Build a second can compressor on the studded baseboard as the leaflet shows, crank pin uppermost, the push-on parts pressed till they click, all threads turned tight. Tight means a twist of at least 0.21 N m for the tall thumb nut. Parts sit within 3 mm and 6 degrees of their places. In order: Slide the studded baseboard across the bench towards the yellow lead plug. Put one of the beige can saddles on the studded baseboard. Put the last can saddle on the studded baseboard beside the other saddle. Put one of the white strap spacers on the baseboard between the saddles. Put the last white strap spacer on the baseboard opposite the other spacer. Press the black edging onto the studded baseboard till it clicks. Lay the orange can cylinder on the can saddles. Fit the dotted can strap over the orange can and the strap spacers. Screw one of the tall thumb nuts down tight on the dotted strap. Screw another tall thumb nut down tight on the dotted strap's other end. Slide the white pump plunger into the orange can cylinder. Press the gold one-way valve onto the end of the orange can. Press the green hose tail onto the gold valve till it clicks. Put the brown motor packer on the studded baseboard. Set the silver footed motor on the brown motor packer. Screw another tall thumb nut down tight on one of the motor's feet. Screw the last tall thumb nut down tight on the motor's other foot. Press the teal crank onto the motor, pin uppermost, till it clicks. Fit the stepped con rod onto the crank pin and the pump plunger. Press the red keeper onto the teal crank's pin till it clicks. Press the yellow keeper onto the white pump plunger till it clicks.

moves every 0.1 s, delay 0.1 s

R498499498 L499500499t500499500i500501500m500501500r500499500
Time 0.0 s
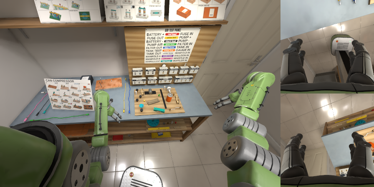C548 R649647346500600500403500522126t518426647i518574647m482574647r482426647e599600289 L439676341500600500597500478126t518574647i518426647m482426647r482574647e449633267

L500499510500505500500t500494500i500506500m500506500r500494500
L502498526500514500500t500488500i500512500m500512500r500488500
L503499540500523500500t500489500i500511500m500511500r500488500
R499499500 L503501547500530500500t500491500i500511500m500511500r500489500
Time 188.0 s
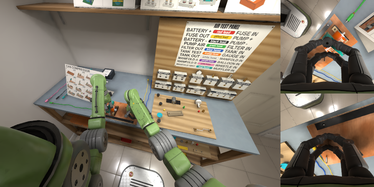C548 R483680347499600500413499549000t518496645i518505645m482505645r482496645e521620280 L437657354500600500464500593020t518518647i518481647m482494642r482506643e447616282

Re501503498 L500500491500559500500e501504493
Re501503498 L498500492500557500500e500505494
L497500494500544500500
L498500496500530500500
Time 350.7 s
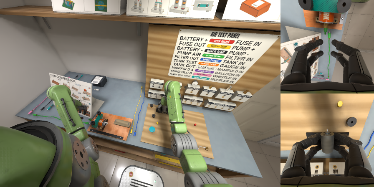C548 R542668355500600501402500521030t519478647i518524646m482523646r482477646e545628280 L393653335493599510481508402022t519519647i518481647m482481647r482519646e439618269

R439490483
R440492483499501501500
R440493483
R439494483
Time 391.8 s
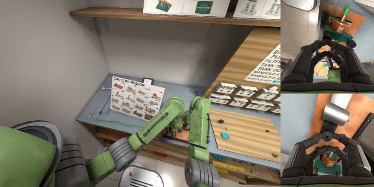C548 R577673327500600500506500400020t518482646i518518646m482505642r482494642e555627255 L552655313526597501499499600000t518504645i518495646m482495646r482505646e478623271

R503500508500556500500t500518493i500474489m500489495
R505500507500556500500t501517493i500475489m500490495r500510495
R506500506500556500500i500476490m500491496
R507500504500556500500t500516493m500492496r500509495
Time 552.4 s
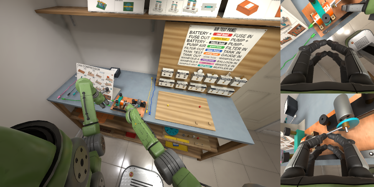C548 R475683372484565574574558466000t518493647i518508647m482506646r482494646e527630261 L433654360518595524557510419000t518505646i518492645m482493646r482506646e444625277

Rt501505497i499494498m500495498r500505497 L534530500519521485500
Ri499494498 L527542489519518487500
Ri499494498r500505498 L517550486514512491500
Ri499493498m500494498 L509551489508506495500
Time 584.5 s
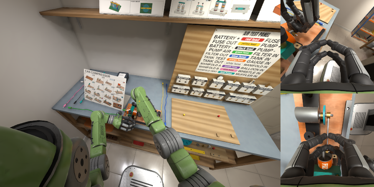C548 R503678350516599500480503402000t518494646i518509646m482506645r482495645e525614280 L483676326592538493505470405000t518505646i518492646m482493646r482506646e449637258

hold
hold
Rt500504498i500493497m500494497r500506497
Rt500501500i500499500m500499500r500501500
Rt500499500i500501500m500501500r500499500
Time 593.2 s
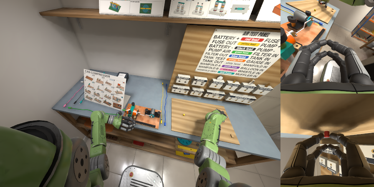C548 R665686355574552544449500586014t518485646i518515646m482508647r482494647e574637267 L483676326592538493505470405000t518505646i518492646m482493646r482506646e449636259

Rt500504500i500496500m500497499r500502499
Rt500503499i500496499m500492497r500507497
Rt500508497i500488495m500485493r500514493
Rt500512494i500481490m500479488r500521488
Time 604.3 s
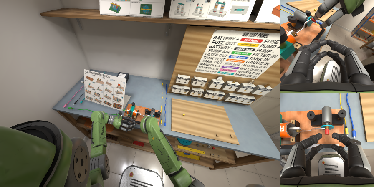C548 R517675336514584553596501473025t518480646i518520646m482520646r482480647e545627235 L483677327592538493505470405000t518505646i518492646m482493646r482506646e449638259

hold
hold
hold
hold
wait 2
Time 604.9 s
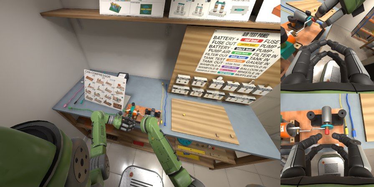C548 R517675335514584553596501473025t518480646i518520646m482520646r482480647e545627235 L483677326592538493505470405000t518505646i518492646m482493646r482506646e449638259

R497488510496501502500t500501501i500499501m500498501r500503500 L505499499499495502500
R495478522492502504500t500504501i500496501m500496501r500506500 L511498498497490504500
R498471534486503507500i500496500m500495500 L514498498496487505500
R504471539481504509500t500506500i500494500m500494500r500506500 L515498498496486506500
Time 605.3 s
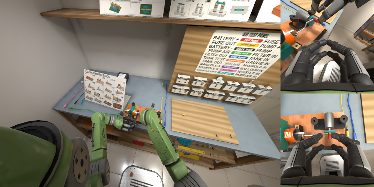C548 R515669342512588546596503471021t518482647i518518647m482517647r482483647e542625242 L486677327591542500515468407000t518505646i518492646m482493646r482506646e451639255

R514475537478506510500t500506500i500494500m500494500r500506500 L516499499496485506500
R524483531477506510500t500506500i500495500m500494500r500506500 L516499500496485506500
R531491524475507511500t500506500i500494500m500494500r500506500 L517499499496485506500
R535501515473507511500t500506500i500494500m500494500r500506500e515470563 L518498499496484506500
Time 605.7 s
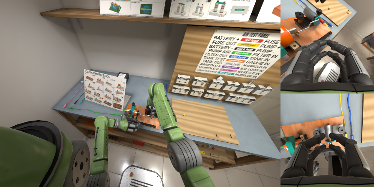C548 R522661355501599514592505462007t518489647i518512647m482511647r482490647e538612268 L493677327585551516537464414000t518505646i518492646m482493646r482506646e454638242

R500499497500500500500t500506500i500494500m500494500r500505500 L501499498500500500500
Rt500502499i500498499m500497499r500502499 L499499497
Rt500505498i500493497m500492497r500508497
hold
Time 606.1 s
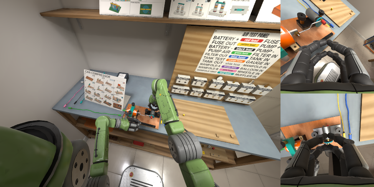C548 R523661356499599510592504460000t518494647i518508647m482507648r482493647e539608274 L493676328584552518540465415000t518505646i518492646m482493646r482506646e453638241

Rm500492497
L501500500
hold
R500499499 L500498499
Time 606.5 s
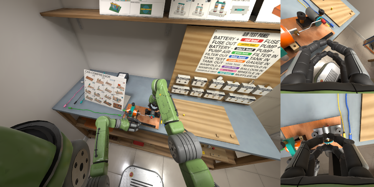C548 R523661356500599510592504460000t518495647i518507647m482506647r482494647e539608274 L493677327584551517540464415000t518505646i518492646m482493646r482506646e453638240

Rm500493497r500507497
L500499499
Rm500494497r500506497
L500500499
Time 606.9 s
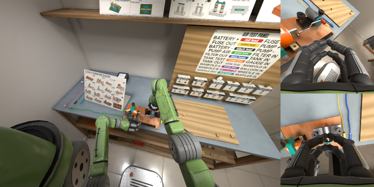C548 R523661356500599510592504460000t518495647i518507647m482506647r482494647e539608274 L493677327584551517539464415000t518505646i518492646m482493646r482506646e453638241

R501499500
Rt500503498i500495498
hold
hold
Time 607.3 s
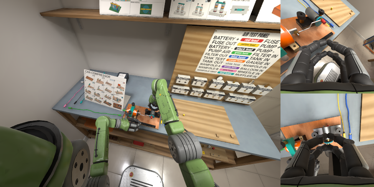C548 R523661356500599510592504460000t518495646i518507647m482506647r482494647e539608274 L493677327584551517539464415000t518505646i518492646m482493646r482506646e453638241

Rm500495497r500505497
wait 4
Rt500503499
Rm500495498r500504498 Lt500497499i500504499
hold
Rt500503498i500496498
Rm500496498
hold
Rt500502499
hold
hold
L502499501
L504499503
Rr500504498 L506499504
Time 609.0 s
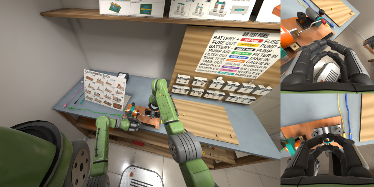C548 R523661356500599510592504460000t518494646i518507646m482507646r482494646e539608274 L494677328584551517539464415000t518505646i518492646m482493646r482506646e453638241

L506499506
L507500507
R500500499 L508500507
L506499504
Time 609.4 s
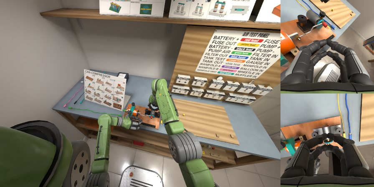C548 R523661356500599510592504460000t518494646i518507646m482506646r482494646e539608274 L496677331584551517539464415000t518505646i518492646m482493646r482506646e453638243

hold
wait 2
Rr500503498 Lt500498498i500503498
Rm500497498 L500500499
L499500499i500503499
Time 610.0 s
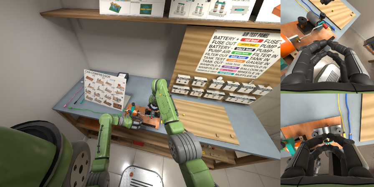C548 R523661356500599510592504460000t518494646i518507646m482506646r482493646e539608274 L497677332584551518540464415000t518505646i518492646m482493646r482506646e452638244

L499500499
Lm500503498
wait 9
Ri500497499
Rt500502499
hold
hold
L500500499
L499500500 B499499500
L498499502 B498498500
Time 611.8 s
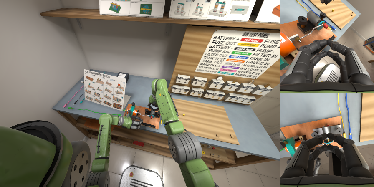C548 R523661356500599510592504460000t518494646i518507646m482507646r482494645e539608274 L497677332584551518540464415000t518505645i518492646m482493646r482506646e452638244

L497499503t500497499 B497496500
L496499504m500504499 B496494500
L495499506 B494492500
L494499507 B493491500
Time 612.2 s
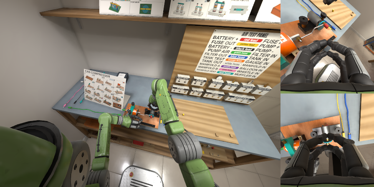C548 R523661356500599510592504460000t518494646i518507646m482507646r482494645e539608274 L496677333584551518539464415000t518505646i518492646m482493646r482506646e453639246

L493499508 B492490500
L491499510 B491489500
L491500511 B491488500
L490500511 B491488500
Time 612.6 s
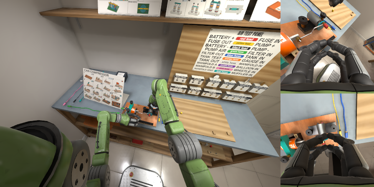C548 R523661356500599510592504460000t518494646i518507646m482507646r482494645e539608274 L492677337584551517539464415000t518505646i518492646m482493646r482506646e452639250

L490499512 B490488500
L490499512 B490487500
Ri500496498 L490499511 B490487500
L490499511 B490487500
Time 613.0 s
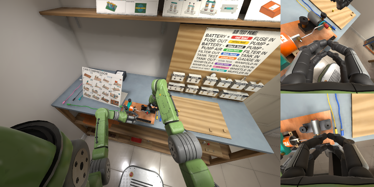C548 R523661356500599510592504460000t518494646i518507646m482507646r482494645e539608274 L488677343584551517539464415000t518505646i518492646m482493646r482506646e451639256

L491499511 B490488500
L491500510 B491489500
L492500510 B492490500
L492499509 B493490500
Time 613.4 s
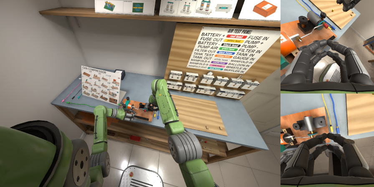C548 R523661356500599510592505460000t518494646i518507646m482507646r482494645e538609274 L483677348584551517539464415000t518505646i518492646m482493646r482506646e449639262

L493499507 B494492500
Ri500497499 L495499505 B495493500
L496499504 B496495500
L497499502 B497496500
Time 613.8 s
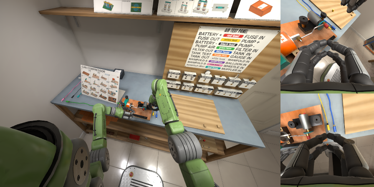C548 R523661356500599510592505460000t518494646i518507646m482507646r482494645e539608274 L480677351584551517539464415000t518505646i518492646m482493646r482506646e447638266

L499500501
hold
hold
L500499499
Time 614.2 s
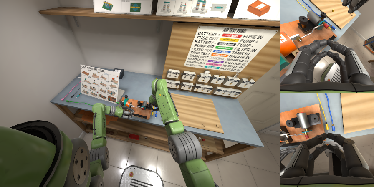C548 R523661356500599510592505460000t518494646i518507646m482507646r482494645e539608274 L480677352584551517539464415000t518505646i518492646m482493646r482506646e447638267

hold
hold
L501497498
L500487498501501501500
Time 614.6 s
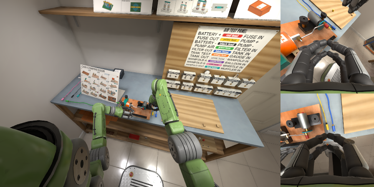C548 R523661356500599510592504460000t518494646i518507646m482507646r482494645e539608274 L480677352584551518539464415000t518505646i518492646m482493646r482506646e447638267

L498475499502502502500
L498464507504507506500
L500457517507512510500
L506453527509518512500
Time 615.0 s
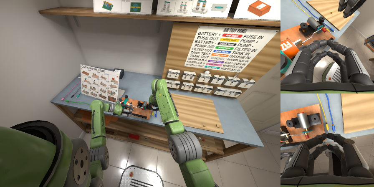C548 R523661356500599510592504460000t518494646i518507646m482507646r482494645e539608274 L479668353583554516537468413000t518505646i518492646m482493646r482506646e447635269

R500500499 L513455532510521514500
R495500497502499499500 L520462538511524515500
R489500494504499499500 L525473540511526515500
R484500492506499498500 L527489539510527514500
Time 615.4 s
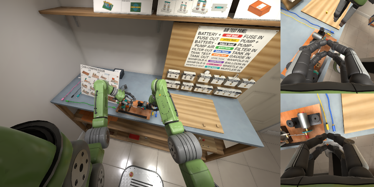C548 R522662355500599511592504461000t518494646i518507646m482507646r482494645e539609273 L483651366573568501514487402000t518505646i518492646m482493646r482506646e447623290

R480502490507498497500 L528505535509527513500
R468508486513496494500 L525523525508528512500
R458515484519494492500 L519538514508527510500
R458527487522493491500m500496499 L511545500506522508500
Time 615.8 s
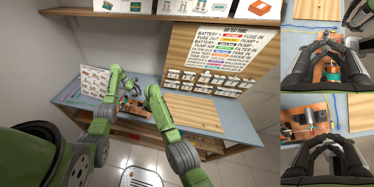C548 R513663352505597524593504464000t518494646i518507646m482507646r482494645e535614264 L494652380556581483474498403000t518505646i518492646m482493646r482506646e455610314

R467535493520494491500 L504542491504515506500
R482532500514496494500 L501532491503508503500
R495522506508498497500 L500522495
R501514508504499499500t500503499r500504499 L500514498
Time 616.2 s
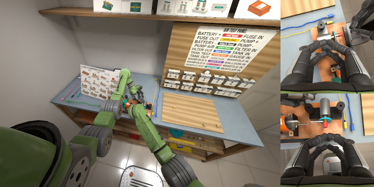C548 R499675350513586549596501473000t518494646i518507646m482506646r482493645e532625254 L496669380544586475451500413000t518505646i518492646m482493646r482506646e460612319

R502509506502499499500 L501510499
R502504502 L501507499
Ri500496498 L500506498
L500508497i500504499m500503499
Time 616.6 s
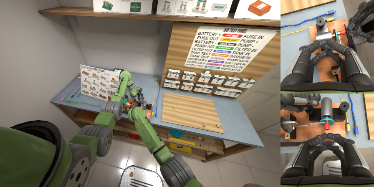C548 R499680353514584552596500474000t518494646i518507646m482506646r482493646e532626255 L496673380544587476451500413000t518505646i518492646m482494646r482507646e460614318

L500509498
L500510498
Lr500496499
hold
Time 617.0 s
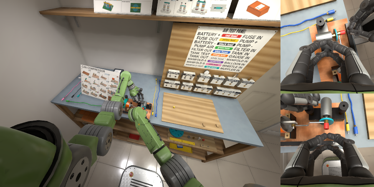C548 R500679354514584552597500474000t518494646i518507646m482506646r482493646e532627256 L496674381544587477451501413000t518505646i518492646m482494645r482507645e460614320

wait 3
R500501502m500497498
hold
Rt500502499i500497499
R499500501 Lr500495499
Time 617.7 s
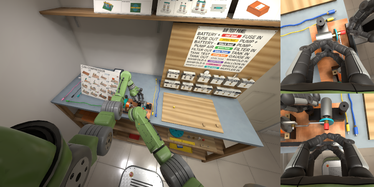C548 R500680354514584552597500474000t518494646i518507646m482507646r482494646e532627257 L496674381543587477451501413000t518505646i518492646m482495645r482508645e460614320

hold
Li500503498m500503499
L499511497
L499513497i500503499
L499515497i500503499
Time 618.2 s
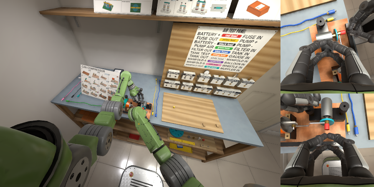C548 R499680354514584552597500474000t518494646i518507646m482507646r482494646e532627257 L496674381544587477451501413000t518505646i518492646m482495645r482508645e460614320

L499517497
Lr500494500
Lm500503500
hold
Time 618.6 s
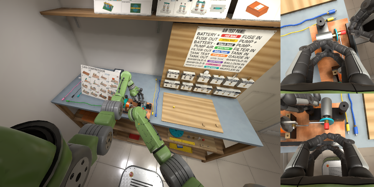C548 R499679355514584552597500474000t518494646i518507646m482507646r482494646e531627257 L496674382543587478452502413000t518505646i518492646m482495645r482509645e460614321

Lr500493500
hold
R501502505 L499518497m500503500
R502503510
R502503513
R502502512
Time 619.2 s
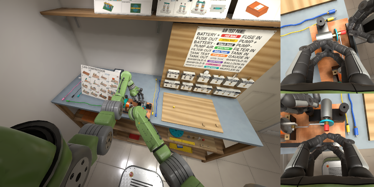C548 R500680357514584552597500474000t518494646i518507646m482507646r482494646e531627259 L496674383543587478452502413000t518505646i518492646m482495645r482509645e460614322

R502502510 Lm500504500
R502501511t500507497i500490496m500489496r500510496
R502500513t500517491i500476487m500475486r500524486 L499519497m500504499
R503500515t500526483i500464475m500464474r500536474 Lr500493499
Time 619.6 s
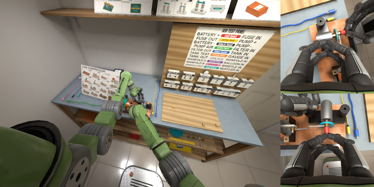C548 R500680359514584552596500474000t518495646i518506645m482506646r482495646e531626261 L496674383543587478452502413000t518505646i518492646m482495645r482508645e460614322

R503499515m500464474r500536474 L499520498
Rt501525484r500536474 L499520498
R499499507i500464476m500464475 L499521495m500505500r500496500
R498498502 Lm500504500
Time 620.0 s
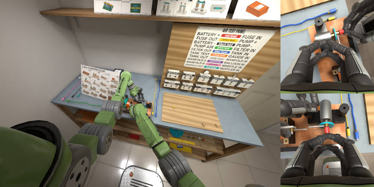C548 R501681360514585552596500473000t518496645i518506645m482505645r482496645e530626262 L496674383543587479451503413000t518505646i518492646m482494644r482505644e460614321

R497499498r500537474 Lr500497500
R497500494i500464475m500463474 Lm500503500
R498502494t500525484i500464475
Lr500497501
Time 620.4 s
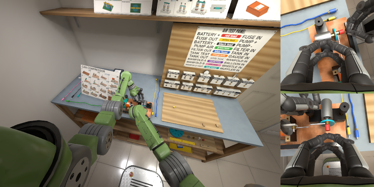C548 R500680357514584552597500474000t519496645i518506645m482505645r482496645e531626260 L496674383543587479451503413000t518505646i518492646m482494644r482506644e460614321

Lm500502501r500498501
hold
hold
hold
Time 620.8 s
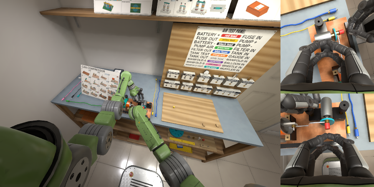C548 R500680357514584552597500474000t518496645i518506645m482505645r482496646e531627259 L496674383543588479451503413000t518505646i518492646m482494644r482506644e460614321

Rt500520489i500471482m500470481r500530481 Lm500501501r500499501
R500502503t500513493i500480489m500479488r500521488
Rt500506497i500490496m500489495r500511495
R499502503t500500499i500498499m500497498r500503498
Ri500498499m500497498r500503498 L498521493m500500501r500500501
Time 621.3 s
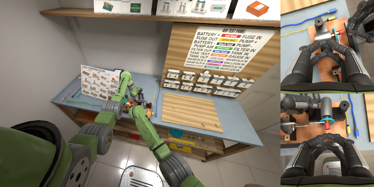C548 R500680357514584552597500474000t518495646i518506646m482506646r482495646e531627259 L496674383543587479451503413000t518505646i518492646m482494643r482506643e460614321

Ri500498499r500503498
Rt500502499
L498520492
L497521491m500500502
R500501502 L497522490
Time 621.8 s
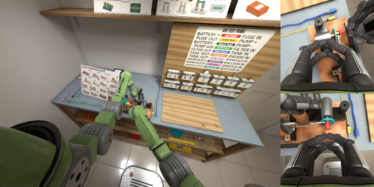C548 R500680357514584552597500474000t518493646i518506646m482506646r482494646e531627259 L496674383543588479451503413000t518505646i518492646m482493642r482506642e460614321

L497522489r500501502
L497522488
Rm500497499 L497522488r500502503
hold
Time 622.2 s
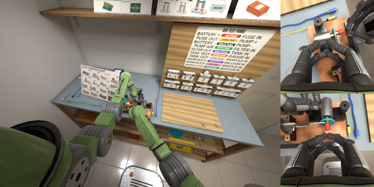C548 R500680357514584552597500474000t518493646i518506646m482506646r482494646e531627259 L496675382544588480451504413000t518505646i518492646m482492642r482504642e459616319

hold
L497523489
hold
Lm500502503r500504503
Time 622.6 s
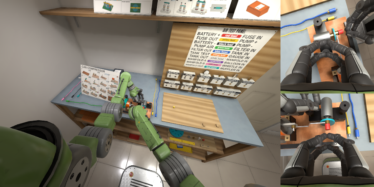C548 R500680357514584552597500474000t518493646i518506646m482507646r482494646e531627259 L496675382544588480451504413000t518505646i518492646m482491642r482503642e459616319

hold
hold
hold
R502500504500498500500
R504499507501496500500
